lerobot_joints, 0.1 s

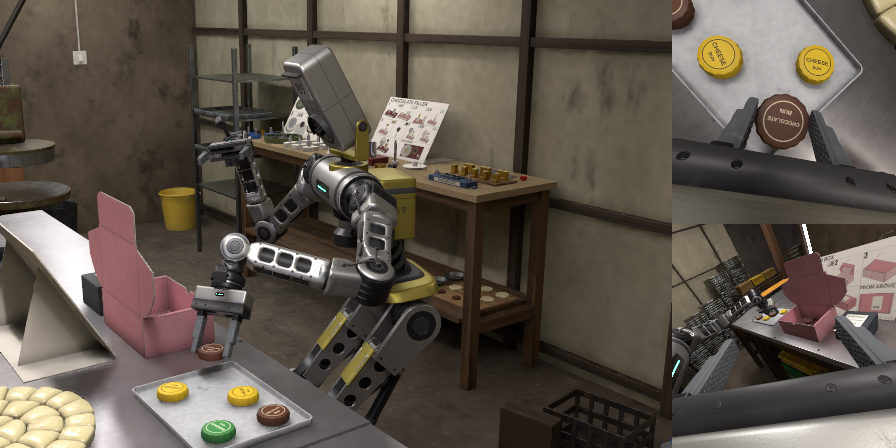R joints 25 36 34 127 -65 88 -6, 338 -230 314, 39 92 -7, 90 -40 -16, 110. L joints 37 65 -27 99 -143 94 70, 483 514 66, 33 48 -81, 83 -55 1, 57. Torso joints 288. Base. Camera 674 1996 703, -28 -93 -25, -96 29 0
{"right_j1.pos": 25.0, "right_j2.pos": 36.1, "right_j3.pos": 34.0, "right_j4.pos": 127.5, "right_j5.pos": -65.4, "right_j6.pos": 87.6, "right_j7.pos": -5.8, "right_grip.pos": 100, "left_j1.pos": 36.9, "left_j2.pos": 65.2, "left_j3.pos": -26.7, "left_j4.pos": 98.7, "left_j5.pos": -142.7, "left_j6.pos": 93.7, "left_j7.pos": 70.2, "left_grip.pos": 52, "t1.pos": 288.1, "forward.pos": 0.0, "left.pos": 0.0, "turn_left.pos": 0.0}

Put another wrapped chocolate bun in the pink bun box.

{"right_j1.pos": 25.0, "right_j2.pos": 36.1, "right_j3.pos": 34.0, "right_j4.pos": 127.5, "right_j5.pos": -65.4, "right_j6.pos": 87.6, "right_j7.pos": -5.8, "right_grip.pos": 100, "left_j1.pos": 40.3, "left_j2.pos": 65.8, "left_j3.pos": -26.2, "left_j4.pos": 105.2, "left_j5.pos": -139.4, "left_j6.pos": 94.4, "left_j7.pos": 63.4, "left_grip.pos": 48, "t1.pos": 288.0, "forward.pos": 0.0, "left.pos": 0.0, "turn_left.pos": 0.0}
